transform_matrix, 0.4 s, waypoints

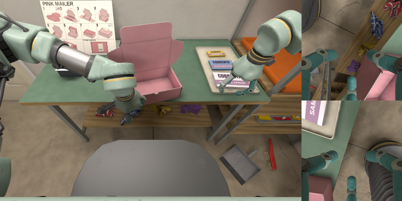R 477 -326 125, 11 3 -99, -97 22 -10, 55, tips 0 -35 147, 30 18 147, -31 18 147. L 405 78 69, 24 1 -97, 49 86 13, 57, tips 0 37 147, 32 -18 147, -31 -18 147. Base. Head 0 52. Camera 101 -2 525, 61 0 -79, 0 -100 0
right matrix: -0.211 -0.971 0.113 0.477 -0.976 0.216 0.029 -0.326 -0.053 -0.104 -0.993 0.125; gripper: 0.055; thumb: 0.000 -0.035 0.147; index: 0.030 0.018 0.147; middle: -0.031 0.018 0.147
left matrix: -0.839 0.489 0.240 0.405 0.505 0.863 0.009 0.078 -0.203 0.129 -0.971 0.069; gripper: 0.057; thumb: 0.000 0.037 0.147; index: 0.032 -0.018 0.147; middle: -0.031 -0.018 0.147
base: 0.000 0.000 0.000
head: 0.000 0.908

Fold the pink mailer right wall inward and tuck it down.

right matrix: -0.216 -0.969 0.115 0.477 -0.975 0.221 0.032 -0.325 -0.056 -0.105 -0.993 0.125; gripper: 0.054; index: 0.031 0.018 0.147; middle: -0.030 0.017 0.147
left matrix: -0.810 0.463 0.362 0.428 0.498 0.867 0.004 0.039 -0.312 0.184 -0.932 0.025; gripper: 0.069; thumb: 0.000 0.043 0.147; index: 0.037 -0.021 0.147; middle: -0.037 -0.021 0.147
